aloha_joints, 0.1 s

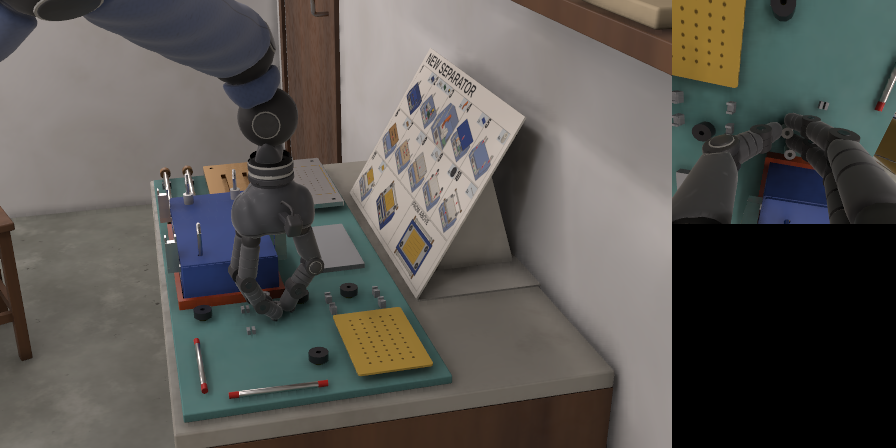R joints 126 31 -127 117 -62 20 -20, 686 -160 34, 0 0 -100, -98 -18 0, 3, tips 0 -14 177, 15 10 178, -15 14 178. Torso joints 526. Base. Camera 577 -1286 650, 15 90 -41, 98 -18 -2
[2.205, 0.548, -2.223, 2.037, -1.081, 0.342, -0.357, 0.02, 0.000, -0.014, 0.177, 0.015, 0.010, 0.178, -0.015, 0.014, 0.178, 0.526, 0.000, 0.000, 0.000]

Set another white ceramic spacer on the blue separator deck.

[2.204, 0.549, -2.223, 2.037, -1.079, 0.340, -0.357, 0.00, 0.000, -0.007, 0.175, 0.015, 0.007, 0.177, -0.015, 0.009, 0.177, 0.526, 0.000, 0.000, 0.000]
